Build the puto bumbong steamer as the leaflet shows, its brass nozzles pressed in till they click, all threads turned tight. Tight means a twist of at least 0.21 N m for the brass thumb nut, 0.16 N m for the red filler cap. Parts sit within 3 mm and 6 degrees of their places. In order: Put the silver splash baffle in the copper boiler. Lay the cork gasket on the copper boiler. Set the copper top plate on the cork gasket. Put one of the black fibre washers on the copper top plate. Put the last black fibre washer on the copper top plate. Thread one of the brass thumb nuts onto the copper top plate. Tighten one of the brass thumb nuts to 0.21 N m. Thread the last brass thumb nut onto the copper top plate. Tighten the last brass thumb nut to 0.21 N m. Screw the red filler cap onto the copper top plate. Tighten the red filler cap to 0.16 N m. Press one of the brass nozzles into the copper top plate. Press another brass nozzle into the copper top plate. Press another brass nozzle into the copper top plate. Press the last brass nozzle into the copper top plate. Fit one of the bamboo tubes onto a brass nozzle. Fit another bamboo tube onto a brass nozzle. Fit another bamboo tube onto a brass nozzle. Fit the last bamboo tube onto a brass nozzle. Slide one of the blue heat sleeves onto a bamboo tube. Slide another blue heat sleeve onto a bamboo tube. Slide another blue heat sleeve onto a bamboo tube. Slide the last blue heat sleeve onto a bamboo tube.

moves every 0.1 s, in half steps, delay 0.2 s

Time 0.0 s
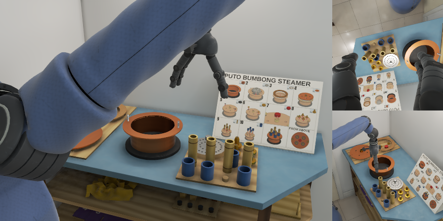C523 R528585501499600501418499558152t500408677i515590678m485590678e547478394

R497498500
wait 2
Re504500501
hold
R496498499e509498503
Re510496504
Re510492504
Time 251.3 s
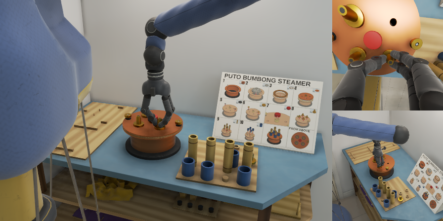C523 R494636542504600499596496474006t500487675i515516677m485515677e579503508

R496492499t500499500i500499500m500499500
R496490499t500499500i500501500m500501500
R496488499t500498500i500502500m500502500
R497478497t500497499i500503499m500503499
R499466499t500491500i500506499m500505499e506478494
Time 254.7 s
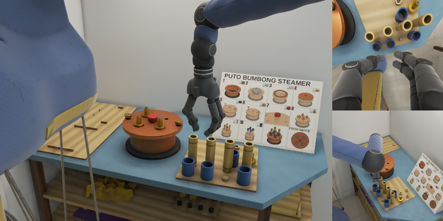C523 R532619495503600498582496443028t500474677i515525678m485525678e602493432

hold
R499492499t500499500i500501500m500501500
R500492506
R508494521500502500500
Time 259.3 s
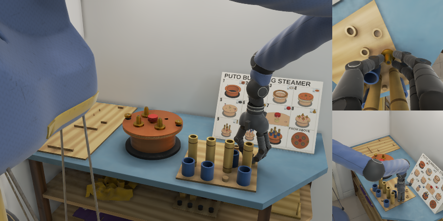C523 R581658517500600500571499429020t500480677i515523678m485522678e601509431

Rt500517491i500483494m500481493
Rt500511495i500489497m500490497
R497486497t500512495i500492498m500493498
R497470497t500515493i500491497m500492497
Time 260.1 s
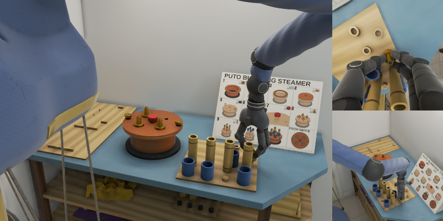C523 R581654517500600500571500429008t500486675i515517677m485516676e602507430

R416426547497488500500t500522489i500485494m500485494
R404436555497486500500t500524487i500483493m500483493
R394446559499484501500e475486581
R391452559500484500500t500525487i500483493e471484586
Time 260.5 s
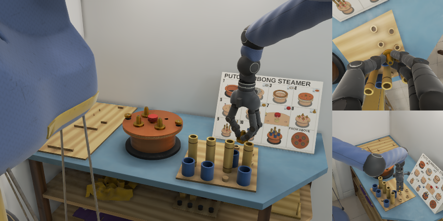C523 R572638522500600501574500433008t500486675i515516677m485516676e601499435

R390458561500484500500e467490587
R388464559500482500500e461494590
R387470563500482500500e454496594
R387476563499482501500e448500595
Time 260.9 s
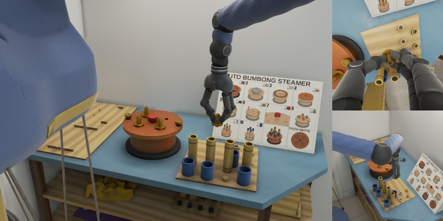C523 R547627537501600500582500443007t500486675i515516676m485516676e595496453

R385486562499482501500e443504595
R385494562500484500500e436504596
R395504555500486500500
R409516549501486501500
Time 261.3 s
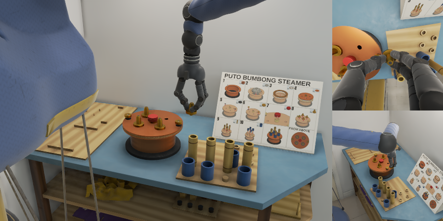C523 R522622551500600500589500455007t500486675i515516676m485516676e584495475

R434530534501490501500
R462534519501494501500
R480528506
hold
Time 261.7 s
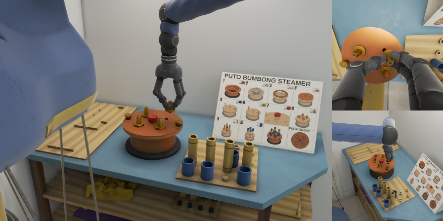C523 R504625562500600499593500464007t500486675i515516676m485516676e571499491

R499498499501500499500t500523488i500485495m500485495
R499496499t500518492i500489497m500489497
Rm500490497
R496500502499500499500
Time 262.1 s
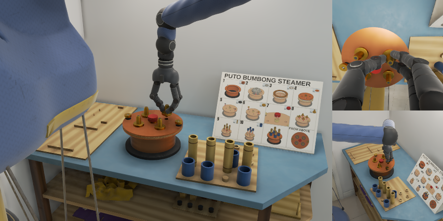C523 R501630564500600500594500465007t500486675i515516676m485516676e569501493

R494506503498500496500i500489496m500489496
R494510500497500494500
R496506499
R497502500
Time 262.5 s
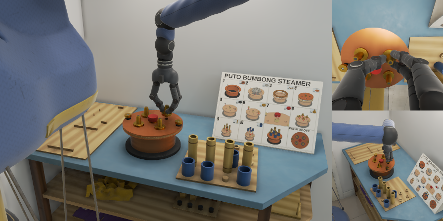C523 R501631564501600499594498465008t500486675i515516677m485516677e568502495

R499502499
R497502497
R496502499t500519490i500488495m500488495
R497504500t500521488i500486494m500486494
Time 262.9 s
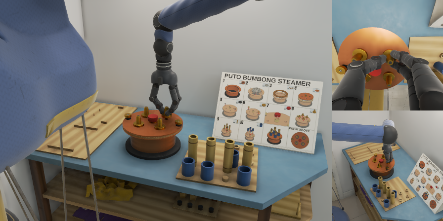C523 R501633564503600498594497465008t500486675i515516677m485516677e566502496

R499508499t500524487i500484494m500484494
R499510499t500525486i500483493m500483493
R497512497
R499512499
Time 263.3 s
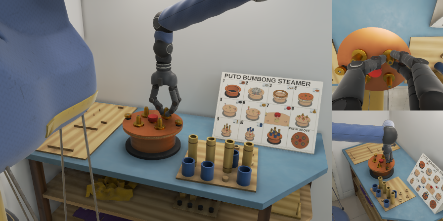C523 R501634564503600498594497465007t500486675i515516677m485516677e566503496

R499516499
R500518497
R500520497
R500518497t500524487i500482492m500482492
